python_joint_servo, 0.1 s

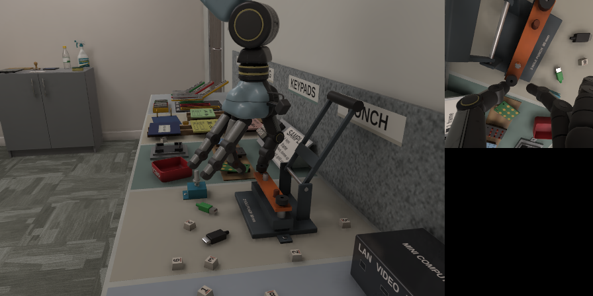R joints -24 50 -34 96 -143 -47 -49, 770 5 82, 0 0 -100, -92 -38 0, 33, tips 0 -31 177, 30 123 159, 0 26 178, -30 123 159. Torso joints 514. Camera 631 -660 351, 11 94 -33, 99 -12 -1
arm.servo_j([-0.419, 0.865, -0.600, 1.667, -2.503, -0.814, -0.863])
arm.gripper.move(0.033)
arm.move_thumb(0.000, -0.031, 0.177)
arm.move_index(0.030, 0.123, 0.159)
arm.move_middle(0.000, 0.026, 0.178)
arm.move_ring(-0.030, 0.123, 0.159)
torso.move(0.514)

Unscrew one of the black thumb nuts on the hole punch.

arm.servo_j([-0.422, 0.900, -0.603, 1.597, -2.505, -0.852, -0.830])
arm.gripper.move(0.028)
arm.move_thumb(0.000, -0.025, 0.176)
arm.move_index(0.030, 0.125, 0.157)
arm.move_ring(-0.030, 0.125, 0.157)
